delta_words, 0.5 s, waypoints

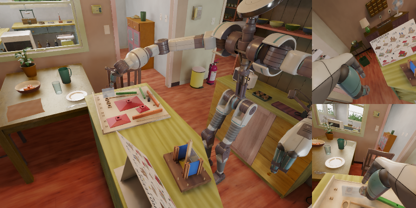R -347 700 1293, -33 94 -3, -19 -4 98, 2, tips 22 42 153, 24 74 155, 9 54 93. L 406 474 364, 0 100 0, 77 0 63, 15, tips 21 -33 153, 23 -83 155, 8 -54 93. Base. Camera 822, 1 56 83, 100 -2 0

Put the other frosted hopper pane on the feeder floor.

R left 1 down 30 near 1 open 1t500500500i500499500m500500500 L right 0 close 1t500500500i500501500m500500500 B500500500
